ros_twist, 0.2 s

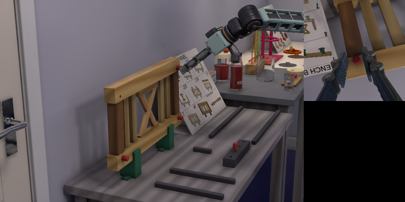R 567 -77 1042, 77 6 -63, -8 100 0, 29. Base. Camera -190 1494 1419, 48 -83 -28, -87 -50 -2

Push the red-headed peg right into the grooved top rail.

twist: {linear: {x: 0.038, y: 0.007, z: 0.005}, angular: {x: 0.00, y: 0.00, z: 0.00}}
gripper: {position: 0.029}
cmd_vel: {linear: {x: 0.000, y: 0.000}, angular: {z: 0.00}}
